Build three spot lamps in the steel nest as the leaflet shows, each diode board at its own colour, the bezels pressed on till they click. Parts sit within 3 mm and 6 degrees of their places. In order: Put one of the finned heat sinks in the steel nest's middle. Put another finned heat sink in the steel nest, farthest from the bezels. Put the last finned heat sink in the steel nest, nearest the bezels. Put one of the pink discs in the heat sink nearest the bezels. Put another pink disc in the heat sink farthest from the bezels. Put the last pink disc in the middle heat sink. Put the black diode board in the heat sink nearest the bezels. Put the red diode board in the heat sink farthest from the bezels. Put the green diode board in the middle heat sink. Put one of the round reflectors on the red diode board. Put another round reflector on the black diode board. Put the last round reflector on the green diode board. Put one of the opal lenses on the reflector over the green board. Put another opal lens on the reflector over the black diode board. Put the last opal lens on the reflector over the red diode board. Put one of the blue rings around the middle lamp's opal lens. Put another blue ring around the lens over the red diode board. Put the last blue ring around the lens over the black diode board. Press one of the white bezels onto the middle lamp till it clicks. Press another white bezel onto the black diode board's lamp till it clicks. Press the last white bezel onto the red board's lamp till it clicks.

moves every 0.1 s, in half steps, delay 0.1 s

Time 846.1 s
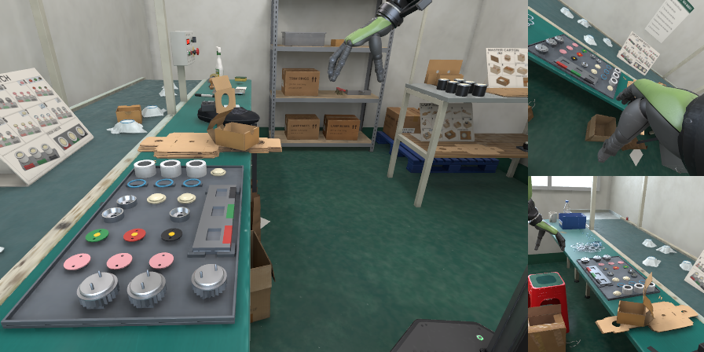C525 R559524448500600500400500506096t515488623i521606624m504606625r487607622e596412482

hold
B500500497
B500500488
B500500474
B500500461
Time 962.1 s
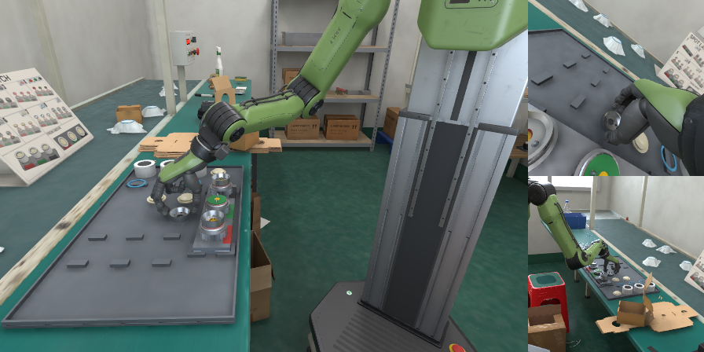C525 R454591396499600498400498493042t515518625i524576625m507575625r490540566e528538456

R500504500t500505500i500495500m500495500
Rt500500499i500498500m500499500
Rt500504499m500498499r500500499
Rt501509498i499496499m500496498r500500497
hold
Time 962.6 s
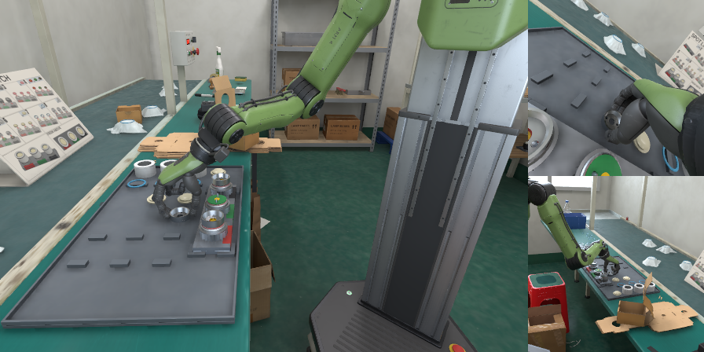C525 R454591396499600498400499493039t515519624i524573626m507573625r490540565e528538456

Rt501510499r500500497
R500494502t500509499r500500497
R500484508500502502500
R499476514502502504500r500500497
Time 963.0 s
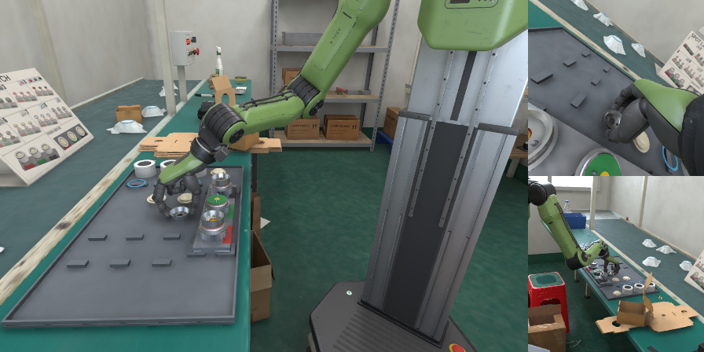C525 R454590397498600498400498494038t515520624i524573625m507573625r490540561e528538457

R497472516502504504500
R497476512r500501497
R500488506
hold
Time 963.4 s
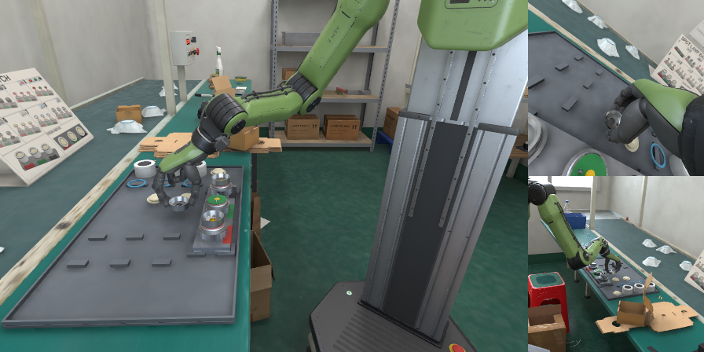C525 R454586399496600499400496496038t515520624i523573625m507573625r490541558e527537460

Rr500501498
R500498500500500500500
B500500505
B500500518
R500500498 B500500534
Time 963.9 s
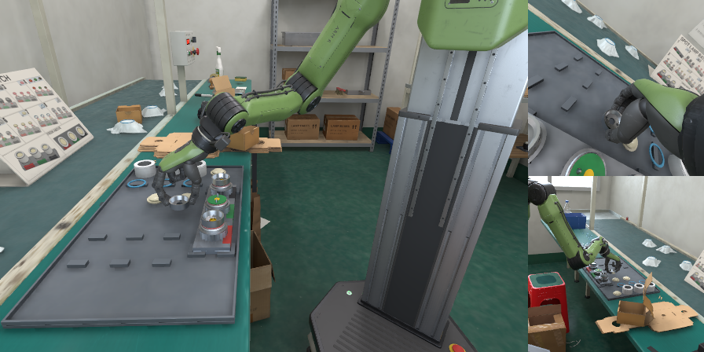C525 R454585398496600499400496495038t515520624i523573625m507573625r490542556e526536459

R500500496 B500500540
B500500532
B500500515
R500500504
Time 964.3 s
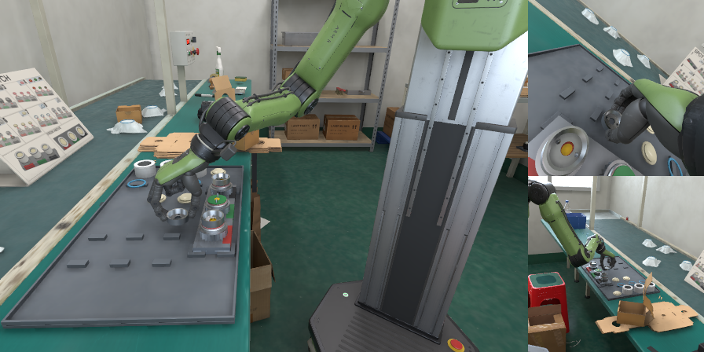C525 R457585382496600499401496485038t515520624i523573625m507573625r490542556e523537451

hold
hold
hold
R502496500
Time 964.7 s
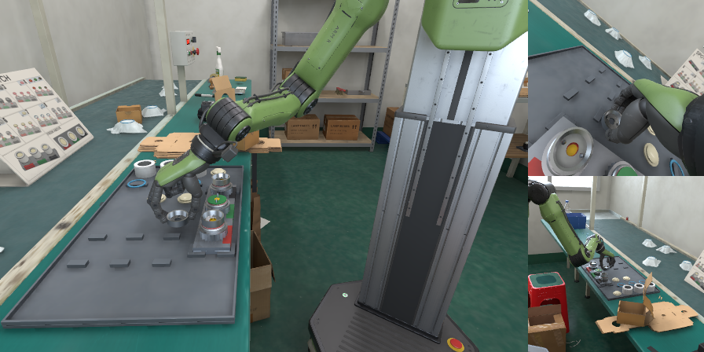C525 R457585383496600498401496485038t515520624i523573625m507573625r490542556e523536451

R512480507500502502500
R523460517
R540450528502504502500
R556450539502506502500
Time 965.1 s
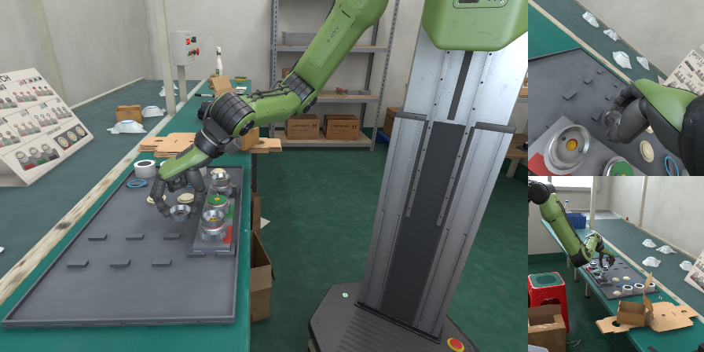C525 R460580386494600499401494487038t515520624i523573625m507573625r490542556e523534457

R567460548500508500500
R569476548498508498500
R552506535498506494500
R529528520498504494500
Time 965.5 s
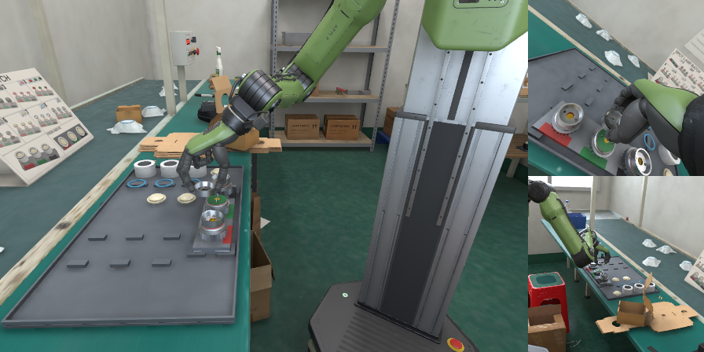C525 R474573395494600498400494492038t515520624i523573625m507573625r490542556e525529470

R512526507
R504510500500502498500
hold
R500500500500500500500
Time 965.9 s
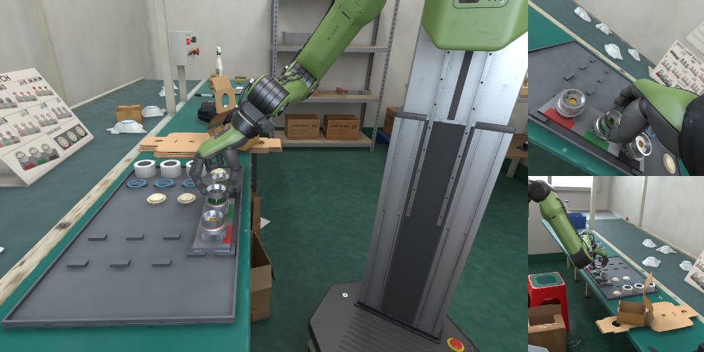C525 R476577397497600498400497494038t515520624i523573625m507573625r490542556e527530471

R500500500
hold
R500502500
R500506500500498500500
R500508500
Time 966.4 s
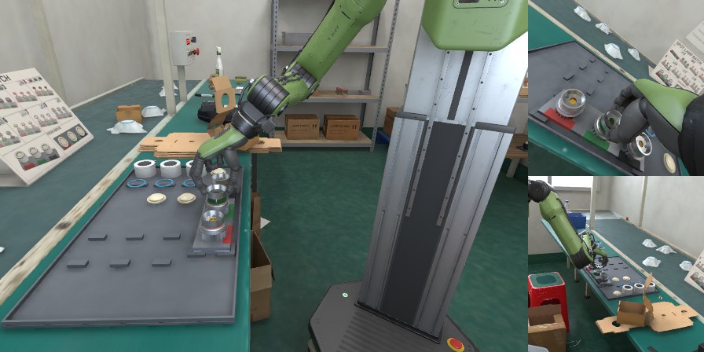C525 R476577397497600498400497493038t515520624i523573625m507573625r490542556e527530471

R500510500
R500510500500500498500
R500510500t500506499m499497499r500501500
R500506498t500502500i500499500m500499500r500501500
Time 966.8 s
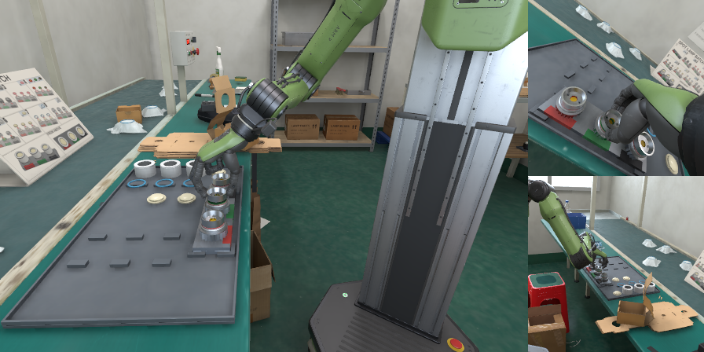C525 R476579397498600498400498493038t515520624i523573625m507573625r490542556e527531470

Rt500499500i500501500m500501500r500499500
Rt500498500i500502500m501502500r500499500
Rt500497500i500504500m500504500
Rt500496500i500504500m500504500
